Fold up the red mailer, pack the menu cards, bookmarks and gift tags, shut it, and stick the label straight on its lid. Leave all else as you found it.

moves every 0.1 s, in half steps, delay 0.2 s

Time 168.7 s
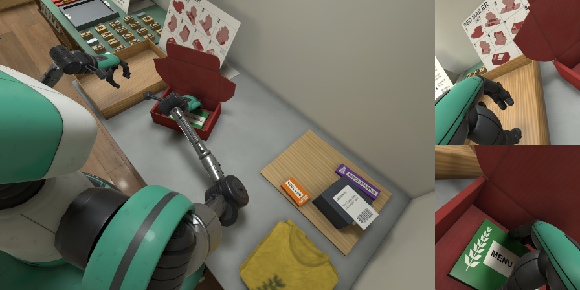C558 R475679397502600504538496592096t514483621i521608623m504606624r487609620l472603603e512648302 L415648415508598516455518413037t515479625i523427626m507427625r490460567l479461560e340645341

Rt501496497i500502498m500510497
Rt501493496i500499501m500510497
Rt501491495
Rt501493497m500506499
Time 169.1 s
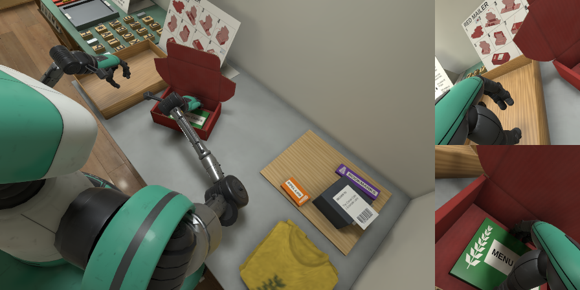C558 R475679397502600503538497592096t514485622i521613620m504608623r487611619l472609599e512648302 L415648415508598516455518413037t515479625i523427626m507427625r490460567l479461560e340645341

Rt501496499m499502500
hold
Rt501497500
Rm500502500
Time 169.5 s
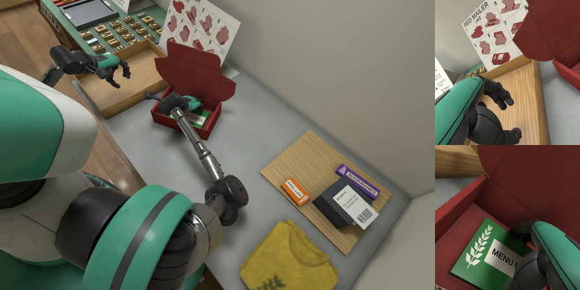C558 R476679397502600503538496592096t515485620i521610622m504609623r487611619l472609599e512648302 L415648415508598516455518413037t515479625i523427626m507427625r490460567l479461560e340645341

Rt500502500i500497501m499500500
Rt500507502i500495502m500499500
Rt500505501i500497501
Rt500502501i500496502m500498501r500492502l500493505
R502500500t500501500i500498501m500499501
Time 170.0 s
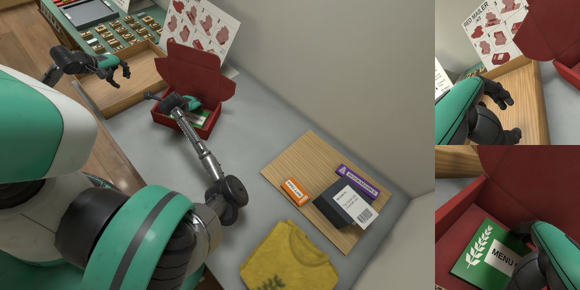C558 R476679397502600503538496592096t515486621i521608622m504609623r487611619l472609599e512648302 L415648415508598516455518413037t515479625i523427626m507427625r490460567l479461560e340645341

Rt500499500
R500496500t500497499i501500500
R500470500i500501500m500501500
R500440498i500504498m500503499r500507498l500507496
